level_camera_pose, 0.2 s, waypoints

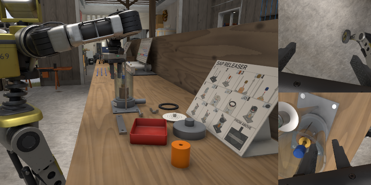R -123 164 1068, 0 100 0, -76 0 -65, 31. L -790 90 1382, 0 100 0, 70 0 -71, 110. Base. Camera 342, 0 23 97, 100 1 0
R469541517500600500424500435031 L303523595500600500570500429110 B500500500

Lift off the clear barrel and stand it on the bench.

hold
